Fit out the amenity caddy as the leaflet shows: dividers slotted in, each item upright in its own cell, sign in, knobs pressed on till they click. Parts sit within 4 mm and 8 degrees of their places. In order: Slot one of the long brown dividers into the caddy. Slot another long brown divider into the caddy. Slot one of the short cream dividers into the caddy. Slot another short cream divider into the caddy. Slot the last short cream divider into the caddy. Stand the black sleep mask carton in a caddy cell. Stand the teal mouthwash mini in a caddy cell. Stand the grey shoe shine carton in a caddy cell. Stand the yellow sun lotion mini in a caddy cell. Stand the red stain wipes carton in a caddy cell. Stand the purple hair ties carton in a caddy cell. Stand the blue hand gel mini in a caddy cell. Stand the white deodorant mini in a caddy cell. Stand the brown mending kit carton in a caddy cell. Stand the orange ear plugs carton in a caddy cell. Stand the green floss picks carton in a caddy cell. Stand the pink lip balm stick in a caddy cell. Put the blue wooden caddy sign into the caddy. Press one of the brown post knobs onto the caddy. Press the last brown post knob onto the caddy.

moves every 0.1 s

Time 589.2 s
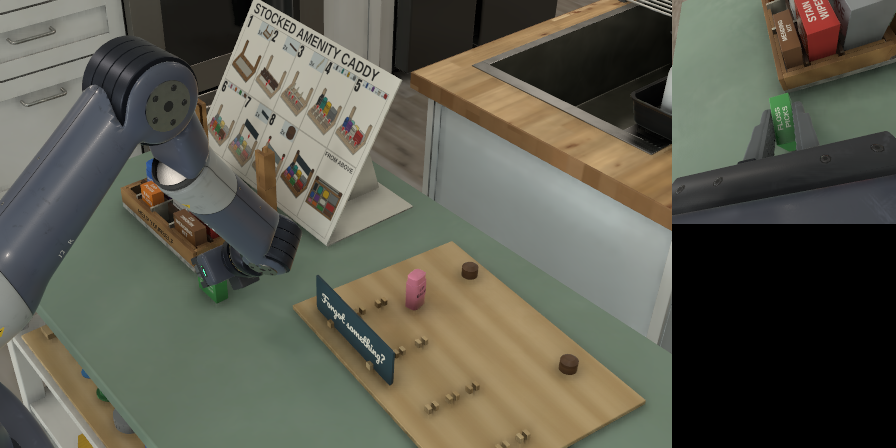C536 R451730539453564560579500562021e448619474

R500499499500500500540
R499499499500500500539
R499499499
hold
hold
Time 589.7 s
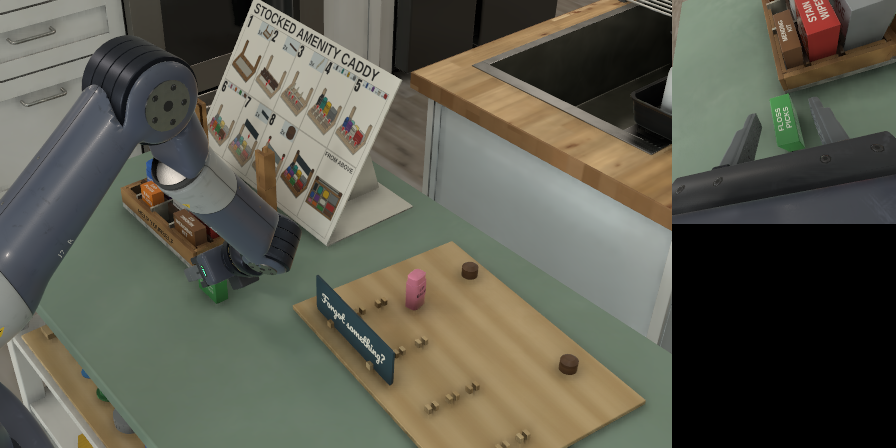C536 R451730539453564560579500562057e448619474

hold
hold
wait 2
R499498499500499499500
R497490498500496497500
R494482497500492495500
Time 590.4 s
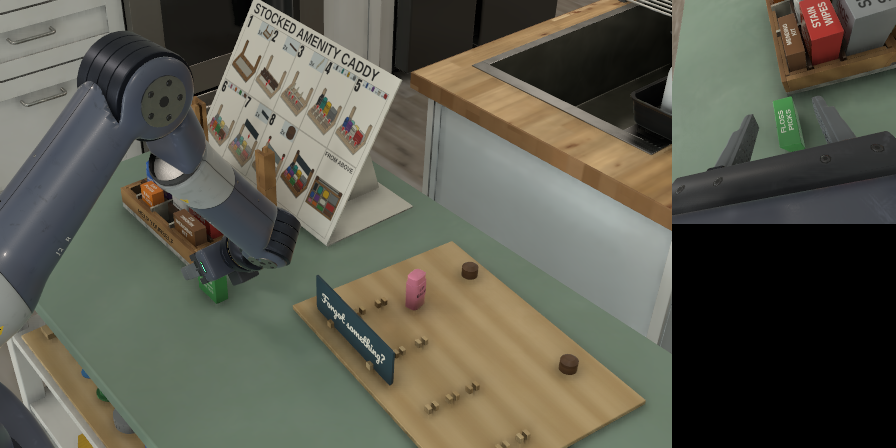C536 R450728539452565559577499564065e447617473

R489479495499484490500
R486480494499476485500
R487484493498471482500
R489488491498468480500
R494492491498468479500
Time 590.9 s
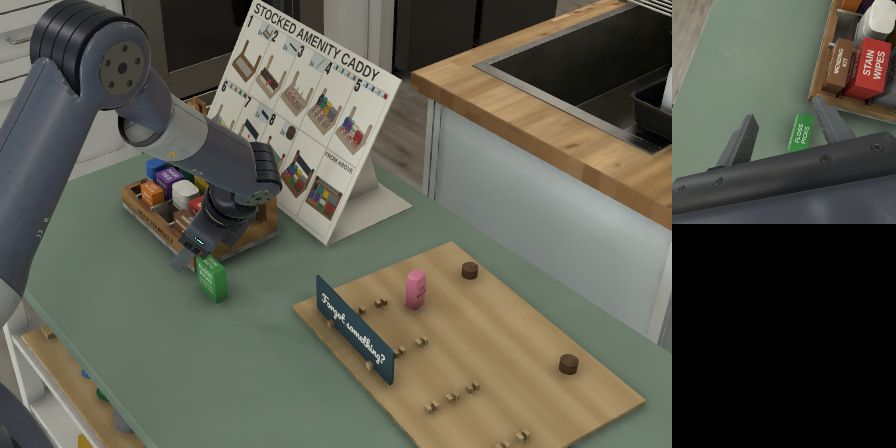C536 R444719536453582532533483593065e437608472

R499494492498468479500
R504495495498467479500
R507498497498467479500
R510499500498470479500
R512500502498472480500
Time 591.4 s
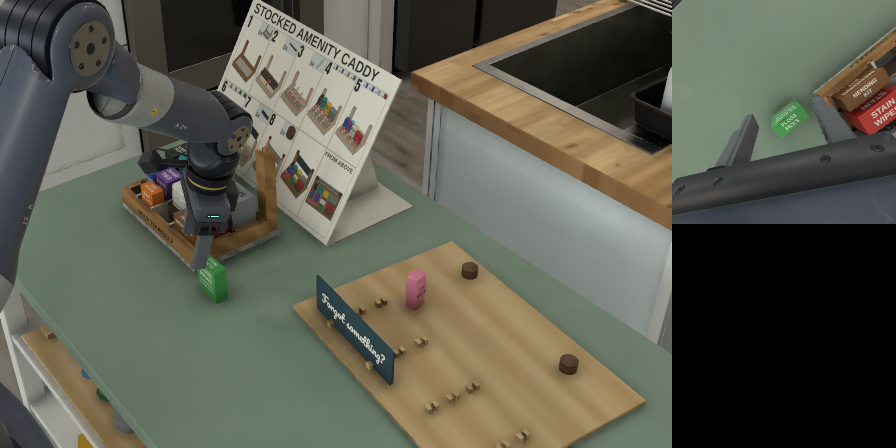C536 R447718535479597507467486593065e428605475

R512502503498476483500
R512505504498479485500
R509507504499485489500
R507508503499489492500
R504506501499494495500
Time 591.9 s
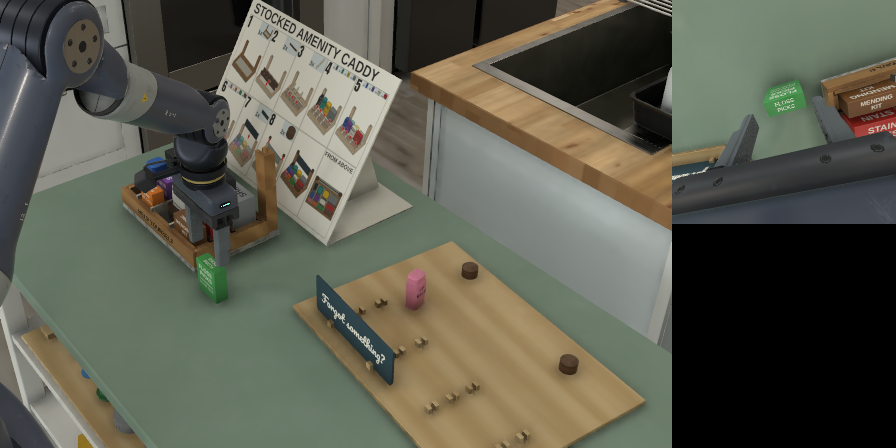C536 R452721537498600500439499579065e424606479

R501502500500498498500
hold
hold
R499507499
R499515499
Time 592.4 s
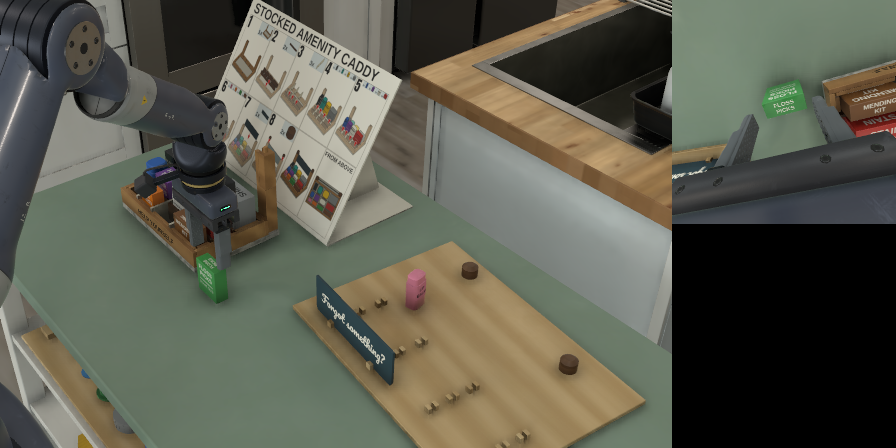C536 R452724537500600500438500578065e424607480

R499516499
R499513499
hold
R500501499
hold
hold
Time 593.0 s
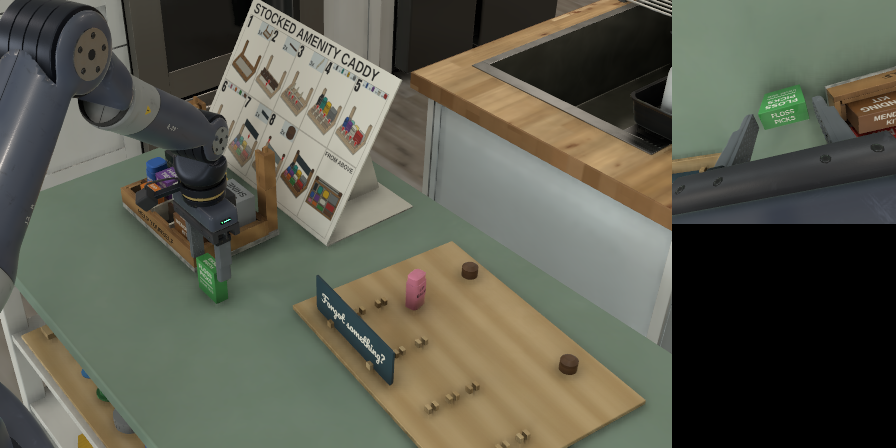C536 R452729537500600500438500578065e425610483

R500500499500501500497
hold
R500499499500500500497
hold
R500499498500500500497
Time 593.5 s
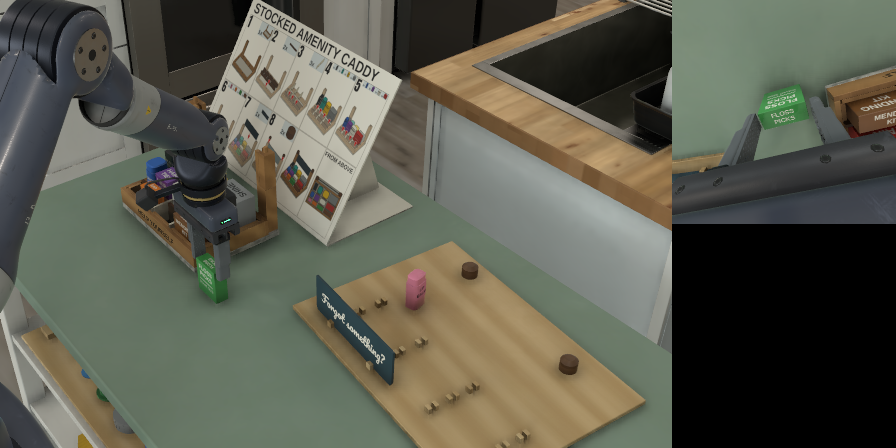C536 R452729538500600500438500579056e425610483

hold
R500499499501500500497
hold
R500499499500500500497
hold
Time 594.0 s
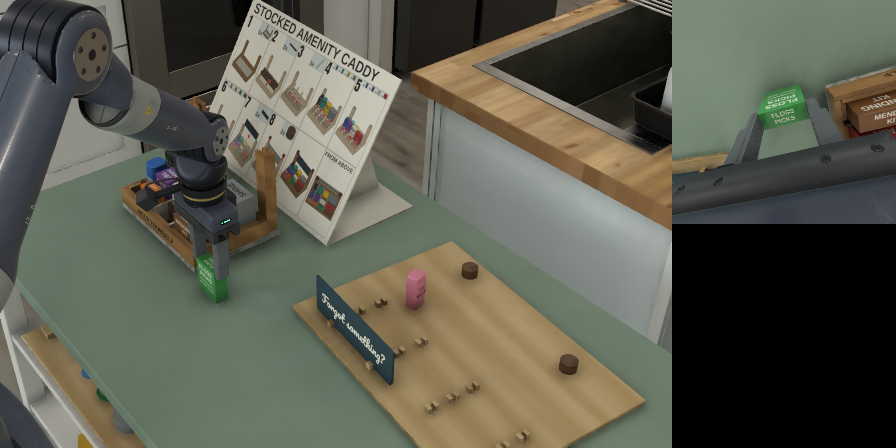C536 R452729538500600500438500579051e425610483

hold
R499499498500500500497
hold
R500499499
R500493500
R499483500
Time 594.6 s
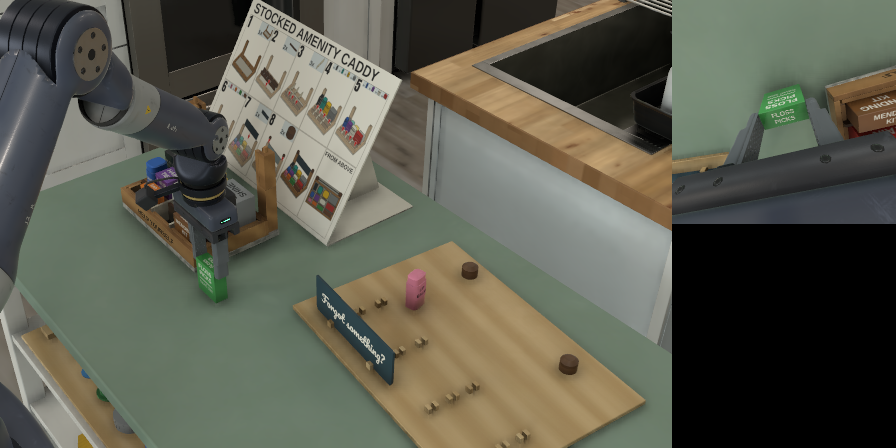C536 R452728537500600500438500579051e425610482

R497473503500499500500
R494465509
R489462517
R484462526
R480466534
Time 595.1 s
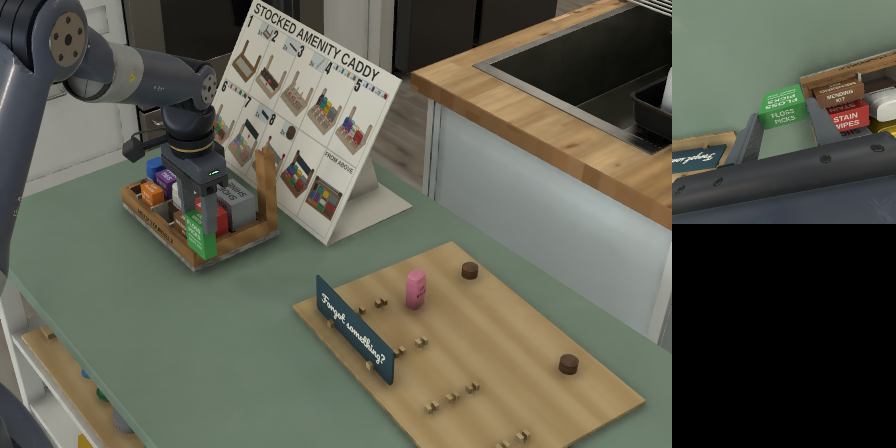C536 R447710545500600500438500578051e420605480

R477472540
R476480541
R476487540
R479494536
R482499530
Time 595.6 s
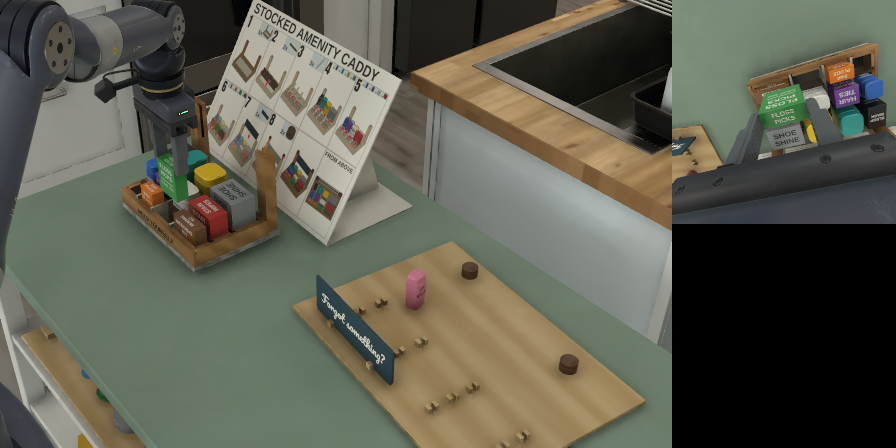C536 R435700567500600500438500578051e414614490

R487504522
R491509514
R495509507
hold
R500500500
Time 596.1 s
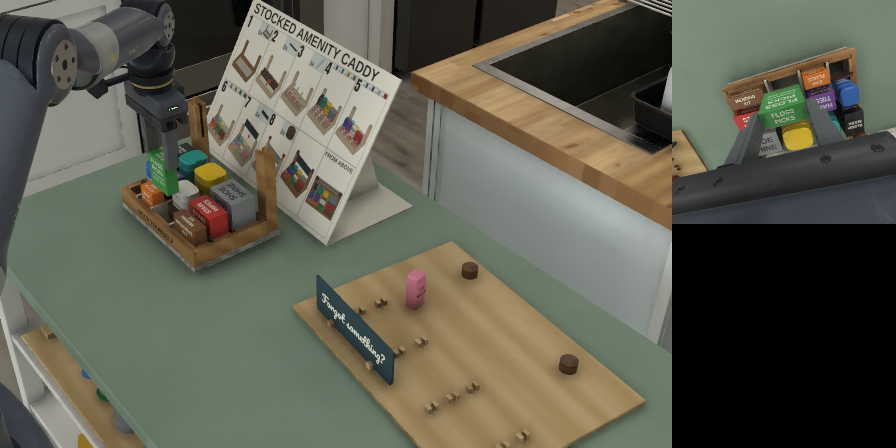C536 R430704575500600500438500578051e412621496

R500499499
hold
R500503498
R500512499
R500522500
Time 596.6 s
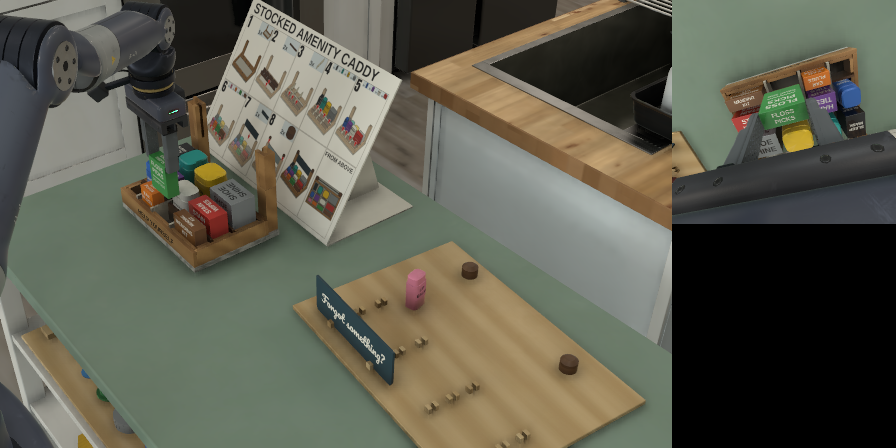C536 R430706575500600500438500578051e412622496

R500528500
R500529499
R500526498
R500520498
R500515499
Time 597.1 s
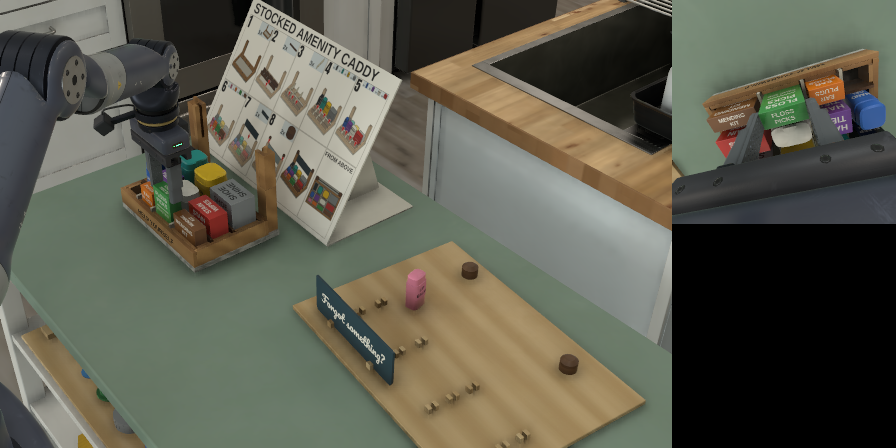C536 R430720575500600500438500578051e413628499

R500508499
R500502499
hold
hold
R500499499500501500507
hold
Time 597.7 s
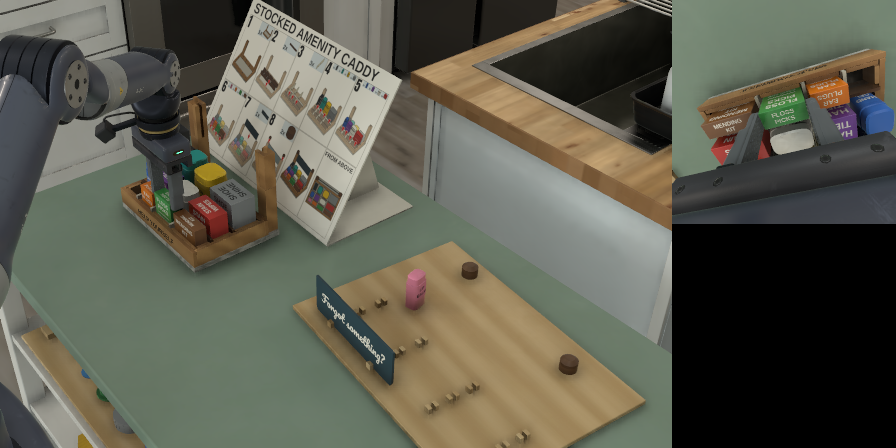C536 R431724575500600500438500579056e413629500

hold
hold
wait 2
R500494498
R500485498
R506481496501502500500
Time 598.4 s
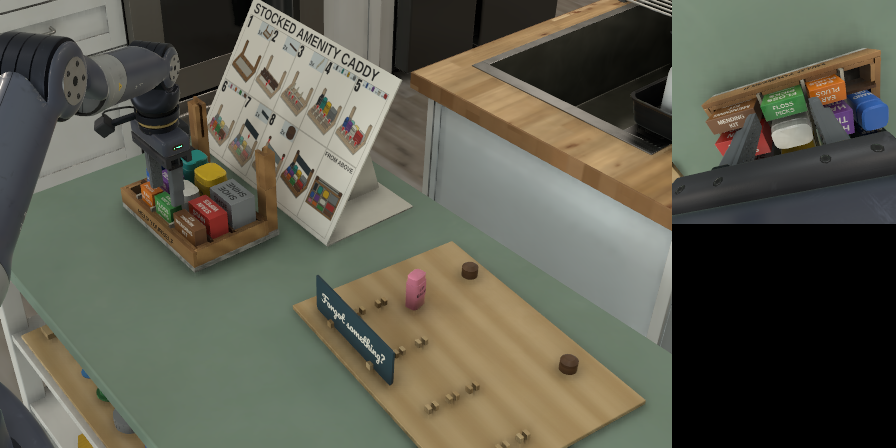C536 R431720575500600500438500579058e413628499

R515484492501505499500
R527490487500510499500
R538492483500515499500
R547494479501518499500
R552496477501520499500
